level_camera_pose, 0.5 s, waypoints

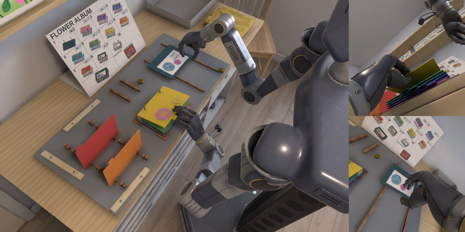R 122 813 876, 0 100 0, -84 0 54, 30, tips 15 24 124, 23 69 125, 7 69 125, -10 40 66, -22 39 59. L 71 861 608, -84 0 55, -1 100 -2, 0, tips 15 -40 124, 22 -53 126, 6 -53 125, -10 -43 56, -22 -42 51. Base. Camera 941, 6 83 56, 100 -7 0
R531703469500600500416500554030t500500500i500500500m500500500r500500500l500500500 L518715402416500555499600498000t500500500i500500500m500500500r500500500l500500500 B500500500

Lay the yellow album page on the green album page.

Rt500501500m500500501 L517717402416508554506600495015t500508500i500491500m500492500r501503505l500502504
